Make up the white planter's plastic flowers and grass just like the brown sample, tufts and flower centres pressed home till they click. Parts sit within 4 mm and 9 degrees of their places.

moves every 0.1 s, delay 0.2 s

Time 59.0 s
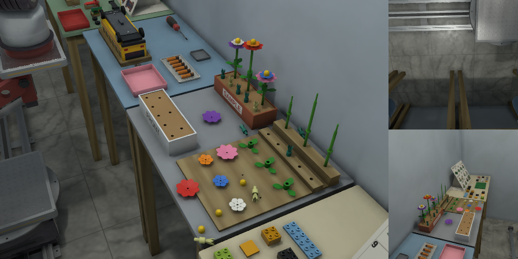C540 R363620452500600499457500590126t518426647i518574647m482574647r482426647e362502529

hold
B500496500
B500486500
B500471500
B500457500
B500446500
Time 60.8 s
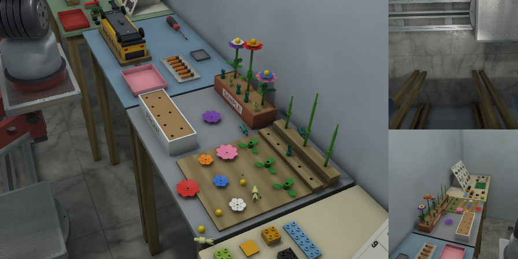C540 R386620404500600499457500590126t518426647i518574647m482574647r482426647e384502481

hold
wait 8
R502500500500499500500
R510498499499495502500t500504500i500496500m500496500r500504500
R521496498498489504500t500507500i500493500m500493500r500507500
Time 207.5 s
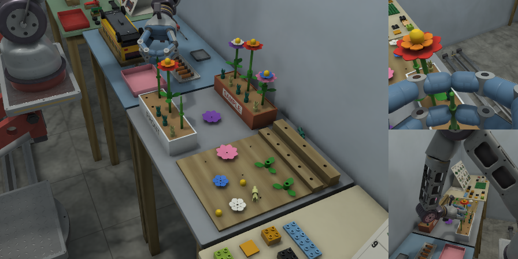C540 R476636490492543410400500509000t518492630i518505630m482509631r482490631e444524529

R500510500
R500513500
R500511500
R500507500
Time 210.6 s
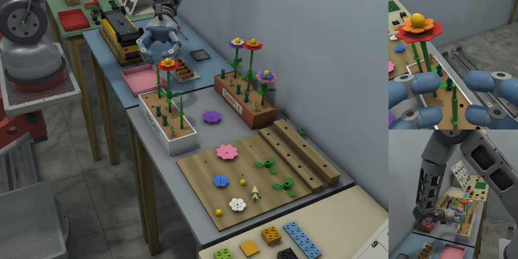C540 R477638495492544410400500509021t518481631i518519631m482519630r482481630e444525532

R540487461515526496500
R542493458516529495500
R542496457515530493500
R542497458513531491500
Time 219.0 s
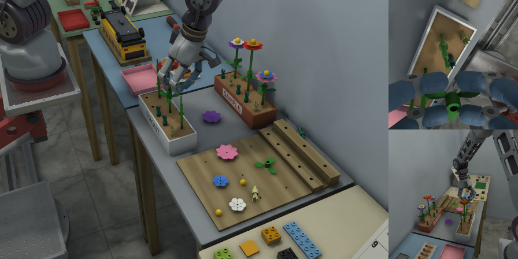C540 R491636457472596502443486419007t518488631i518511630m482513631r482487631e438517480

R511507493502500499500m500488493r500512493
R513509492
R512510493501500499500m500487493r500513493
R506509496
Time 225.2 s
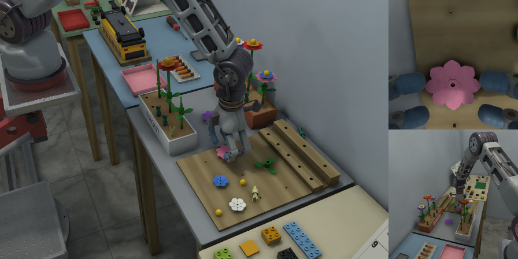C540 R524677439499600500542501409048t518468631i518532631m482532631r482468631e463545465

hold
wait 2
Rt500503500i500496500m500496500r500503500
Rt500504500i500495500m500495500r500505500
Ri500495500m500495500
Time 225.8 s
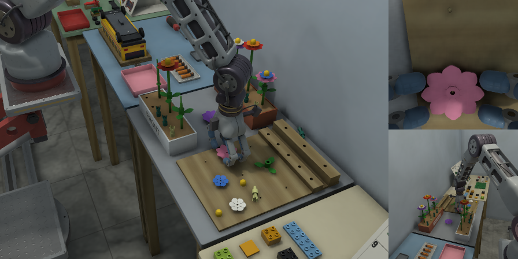C540 R524679439500600500542500409047t518469631i518531631m482531631r482468631e465548465

Rt500504500i500495500m500495500r500505500
Rt500502499i500498499m500498499r500502499
Rt500504498i500495498m500495498r500505498
R500497500i500494498
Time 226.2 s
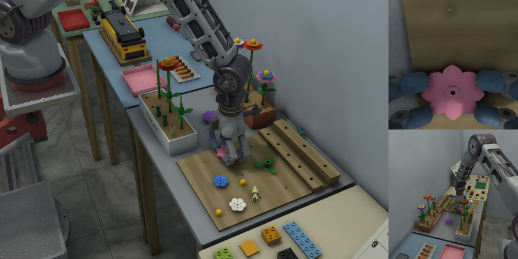C540 R524679439500600500542500409040t518471631i518528631m482527631r482472631e465547465

R500490500
R500485500i500495498
R500484500
R500488500
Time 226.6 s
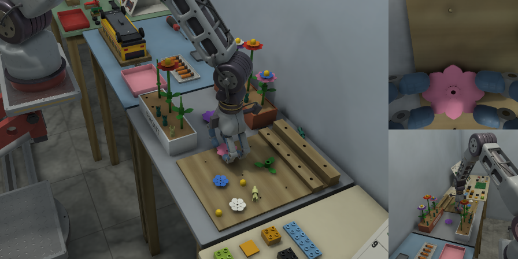C540 R524677439500600500542500409039t518472631i518527630m482527630r482473630e464546465

R500493500
hold
hold
hold
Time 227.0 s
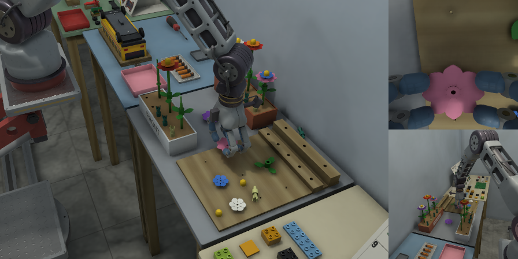C540 R524672439500600500542500409039t518472630i518527630m482527630r482473630e462543466

R497493499500496500500
R493483498500491500500
R488470497500485499500
R484462497500479500500
R477454499500474500500
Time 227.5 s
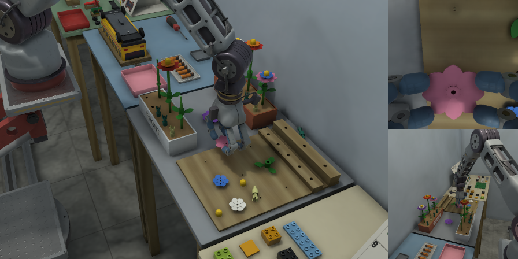C540 R522668439500600500550500413039t518472630i518527630m482527630r482473630e458538467

R471452503500470500500
R465453510500468500500
R462460516500467500500
R461470519500467500500
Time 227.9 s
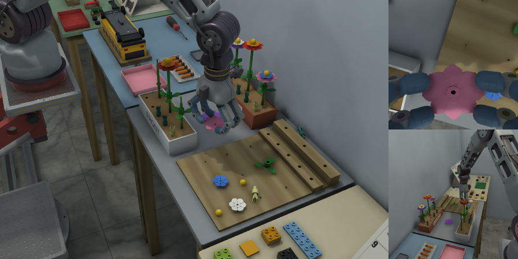C540 R511648439501600500580499440039t518472630i518527630m482527630r482473630e443523472

R464480518500470500500
R472489514500477501500
R481495509500484501500
R491499505500492501500
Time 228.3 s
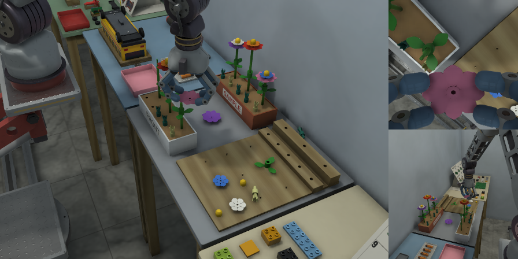C540 R496637447502600499598498480039t518472630i518527630m482527630r482473630e428512479

hold
hold
hold
R501503506
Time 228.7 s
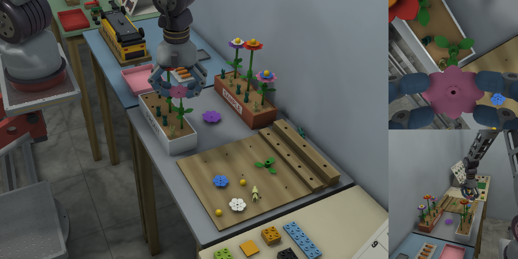C540 R492636449501600499600499491039t518472630i518527630m482527630r482473630e427511480

R502506512
R502509515
R502509514
R501508509
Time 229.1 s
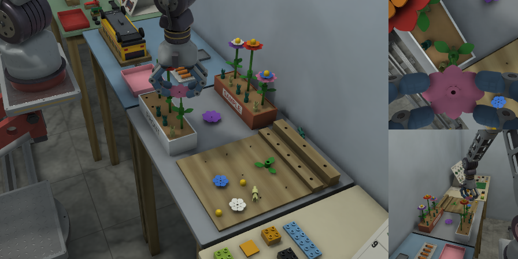C540 R493637451500600499600499491039t518472630i518527630m482527630r482473630e428512480

R500506502
R500506499
R500506500
hold
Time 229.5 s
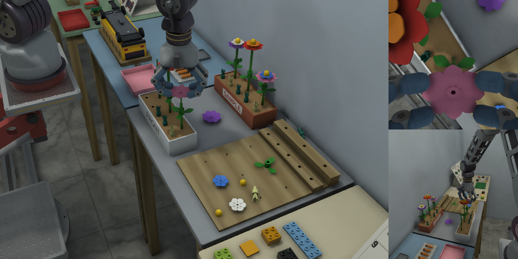C540 R493640455501600499600499491039t518472630i518527630m482527630r482473630e429512481

R500501500
hold
hold
R500504500
R500508500
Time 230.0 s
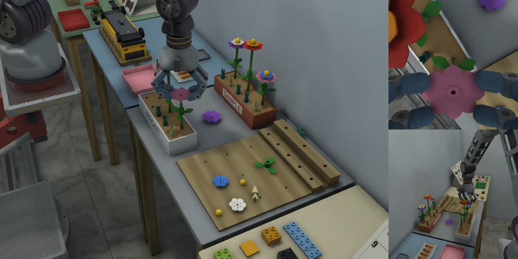C540 R493642455501600499600499491039t518472630i518527630m482527630r482473630e430513481

R500510500
R500508500
R500505500
R500502500
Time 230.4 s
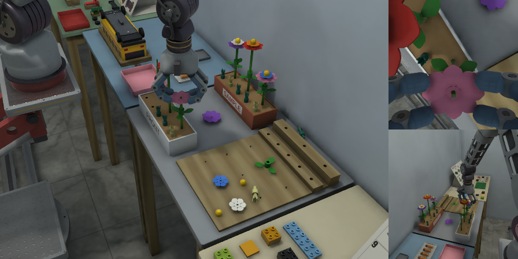C540 R493645455501600499600499491039t518472630i518527630m482527630r482473630e432514480

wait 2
Rt500503499i500496499m500497499r500502500
Rt500501500i500499500m500499500r500501500
Rt500499500i500501500m500501500r500499500
hold
Rt500498500i500502500m500502500r500498500
hold
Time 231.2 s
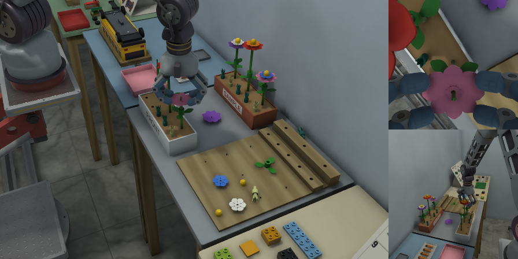C540 R493646455501600499600499491040t518472631i518528630m482527630r482473630e433514480

Rt500498500i500502500m500502500r500498500
Ri500502500m500503500r500498500
hold
hold
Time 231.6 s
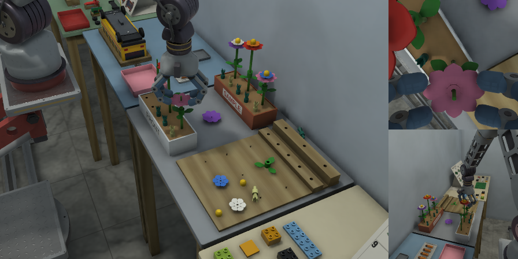C540 R493646455501600499600499491043t518470631i518529630m482529630r482471630e433514480

hold
hold
R500491500
R501482499
R503477492500505500500
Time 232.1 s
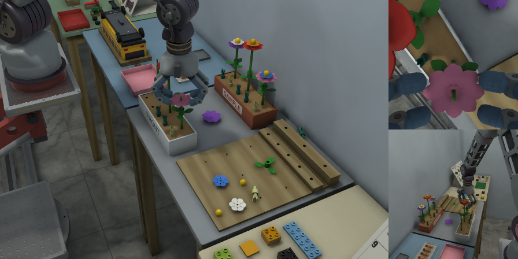C540 R493645455501600499600499491046t518469631i518531630m482531630r482470630e432514480

R506480481500513500500
R513491465500525500500
R521506454500534501500
R528522453500536501500
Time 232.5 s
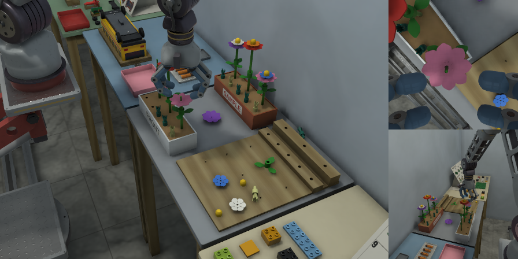C540 R495637449501600499597499478046t518469631i518531630m482531630r482470630e429512480

R530533457500533500500
R530541460500530500500
R528543461500527500500
R525543465500524499500
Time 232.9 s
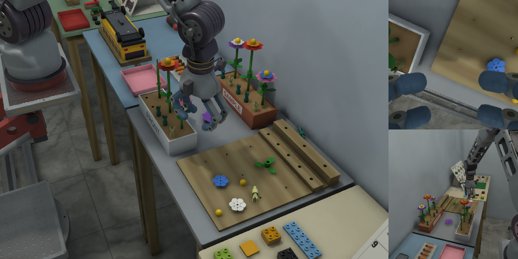C540 R506647430500600500575500433046t518469631i518531630m482531630r482470630e441523468

R521539471499521499500
R516530479499516499500
R510520486499510500500
R505510493500505500500
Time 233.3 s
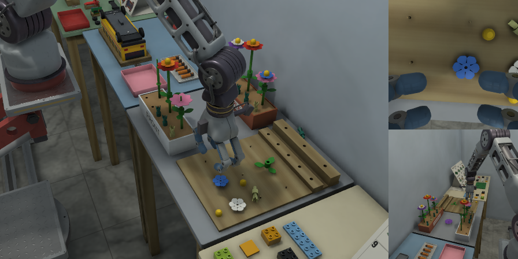C540 R517665415500600501546501411046t518469631i518531630m482531630r482470630e455543454

hold
hold
hold
R500507500t500502500i500497500m500497500r500503500
R499515500t500503500i500495500m500495500r500504500
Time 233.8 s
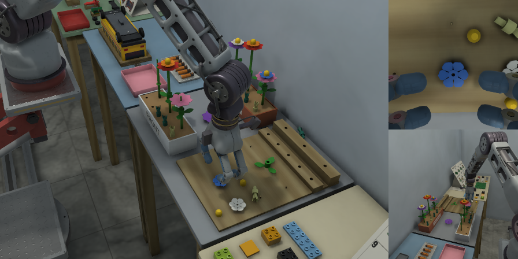C540 R518668413499600501542501409046t518469631i518531630m482531630r482470630e457546453

R499521501t500504500r500504500
R500522501t500505500i500495500m500495500r500504500
R500520500t500505499i500494498m500494498r500506499
R500514500t500499500i500499500m500499500r500500501
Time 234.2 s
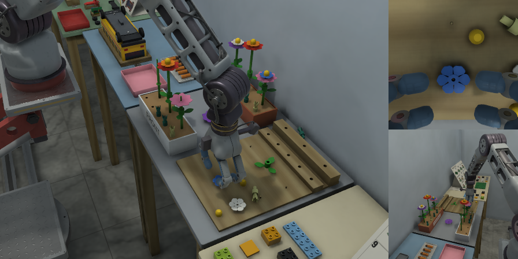C540 R518674414500600501542501409038t518472631i518526630m482527630r482473630e459550451

R500508500t500501500i500500501m500499500r500501500
Rt500504499i500492498m500492498r500508498
Rt500501500i500500501m500500501r500500501
Rt500500501r500499501
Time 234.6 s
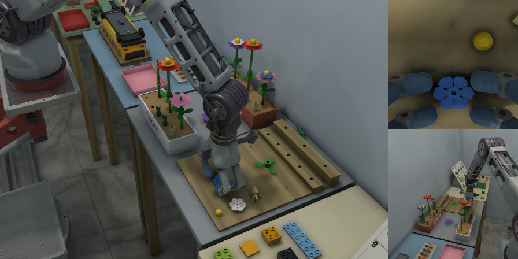C540 R518680414500600501542501409033t518475630i518524630m482524630r482476630e460552450

Rt500500501i500500501m500501501r500500501
Rt500505500i500495500m500496500r500505500
Rt500508500i500495500m500493500r500508500
Rt500506500i500495500m500495500r500505500
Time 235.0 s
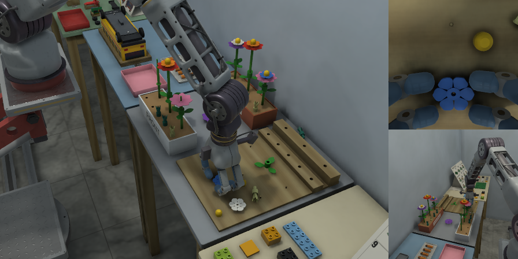C540 R518680414500600501542501409030t518476631i518522631m482523630r482477631e460552450

Ri500495500m500495500r500505500
Rt500497500i500499500m500498500r500501500
Rt500499499i500497499m500497499r500503499
Rt500501498i500496497m500496497r500505497
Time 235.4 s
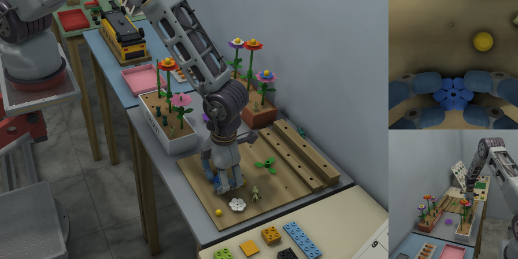C540 R518680414500600501542501409018t518483631i518517631m482517630r482484631e460552450

R500499500
R500493500m500496498
R500486500
R500484500
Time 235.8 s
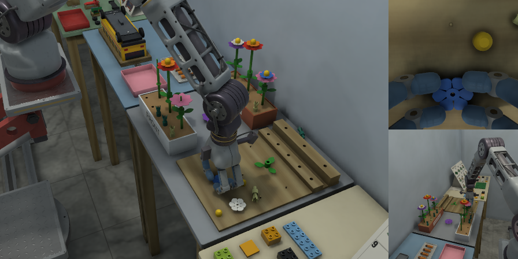C540 R518679414500600501542501409018t518482630i518516630m482516630r482485630e460551451

R500485500
R500490500
hold
hold
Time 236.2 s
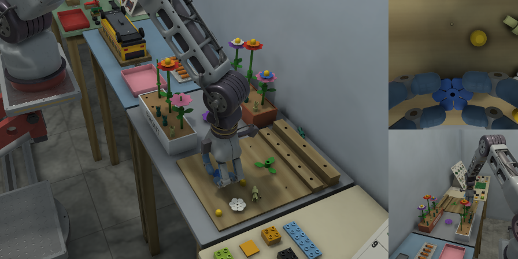C540 R518674414500600501542501409018t518482630i518516630m482516630r482485630e458548452

hold
R495493498500494500500
R490483499500486500500
R487469509500476500500
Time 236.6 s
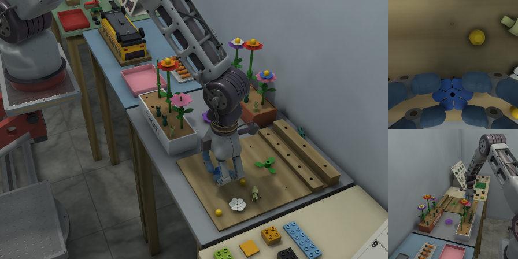C540 R517672413500600501545501411018t518482630i518516630m482516630r482485630e457547452

R487460522500468500500
R484455534500463500500
R480457541499462501500
R474461546499464501500
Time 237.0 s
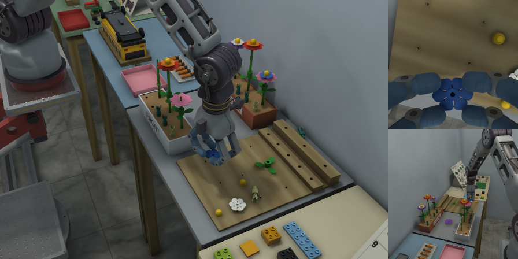C540 R511656421500600500578500438018t518482630i518516630m482516630r482485630e449533460

R471467548500466501500
R470473546500469501500
R472479542500474501500
R478485532500481501500
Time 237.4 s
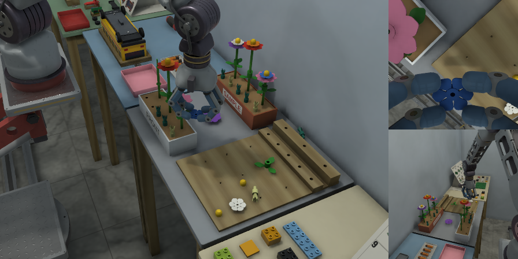C540 R501643439500600498598500478018t518482630i518516630m482515630r482485630e439521471

R486490521500487501500
R494495510
R498498503501498501500
hold
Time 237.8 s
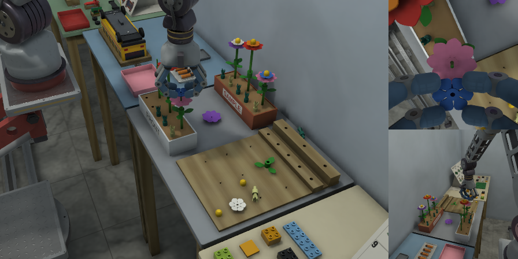C540 R493637451499600497600501504018t518482630i518516630m482515630r482485630e429512480

hold
R501505507
R501509513
R501511511
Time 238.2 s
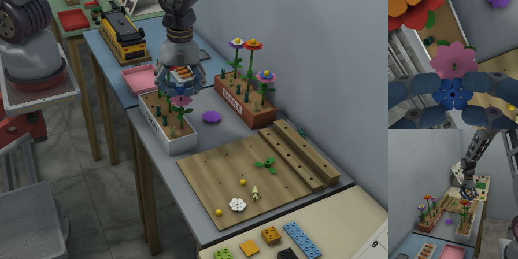C540 R493637451499600498600501504018t518482630i518516630m482515630r482485630e428512481

R500509505
R500508502
R500507501
hold
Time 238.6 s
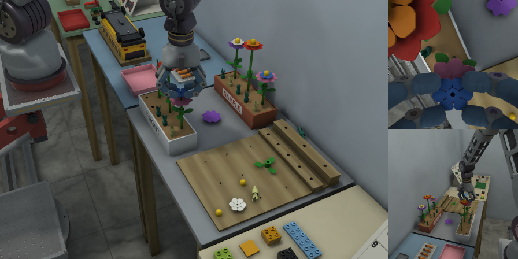C540 R493641455499600498600502504018t518482630i518516630m482515630r482485630e431513482

hold
hold
R500504500
R500506500
R500505500
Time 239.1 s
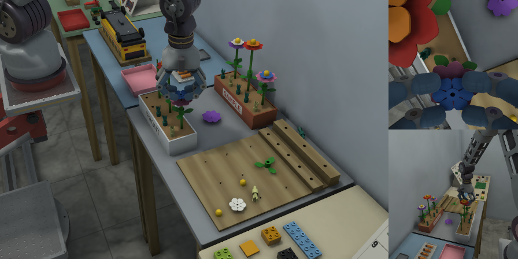C540 R494643455499600498600501504018t518482630i518516630m482515630r482485630e432514481

hold
hold
hold
Rt500501500i500498500m500498499r500503499
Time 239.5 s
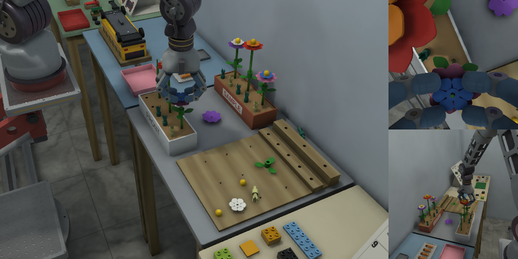C540 R494644455499600498600501504018t518482630i518516630m482515630r482485630e433514481

Rt500501500i500499500m500499500r500501500
Rt500499500i500501500m500501500r500499500
hold
Rt500498500i500502500m500502500r500498500
Rt500498500i500502500m500502500r500498500
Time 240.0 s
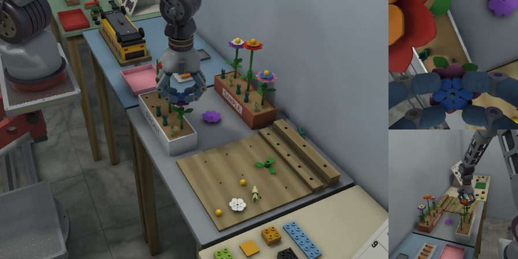C540 R494644455499600498600501504019t518481630i518516630m482516630r482484630e433514481

Rt500497500i500504500m500504500r500496500
Rt500498500m500504500r500496500
hold
Rr500498500
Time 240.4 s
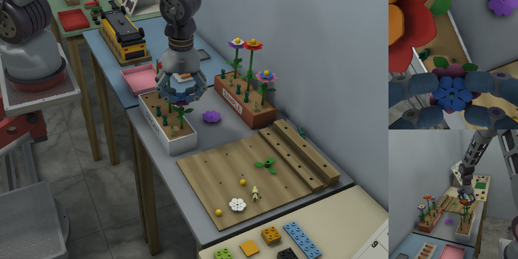C540 R494644455499600498600501504024t518479630i518519630m482519630r482481630e433514481

Ri500501500
Rt500500501i500501501
hold
hold
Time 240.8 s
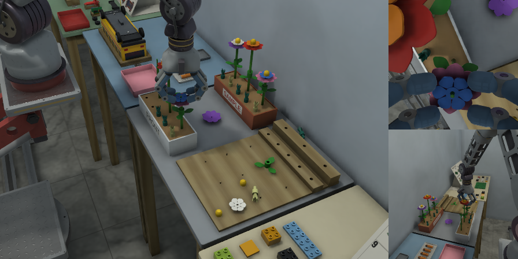C540 R494644455499600498600501504027t518478630i518521630m482521630r482479631e433514481

R500492500
R501484499
R506482495
R514487489500501499500
R526499480500502499500
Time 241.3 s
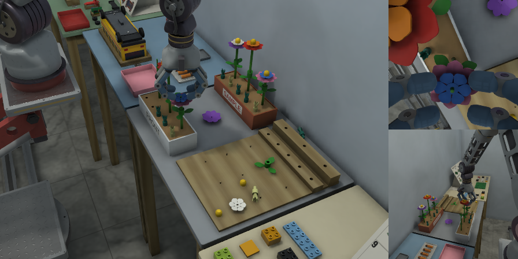C540 R494641455499600498600501504027t518478631i518522631m482521630r482479631e431513481

R537510471500502500500
R544518466500502500500
R545518464500503500500
R544521464501503500500
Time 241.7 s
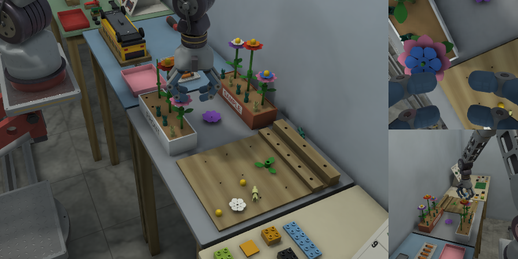C540 R506641445499600498600501502027t518478631i518522631m482521630r482479631e441521475

R542524463501503499500
R537529462500504499500
R531534463500505499500
R522538468501505499500
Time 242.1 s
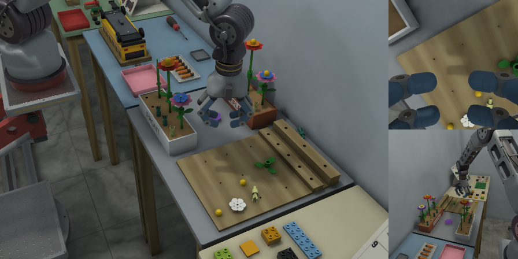C540 R522649431499600500600501498027t518478631i518522631m482521630r482479631e452533466

R514537477
R507530488500502498500
R502521496
R500511500
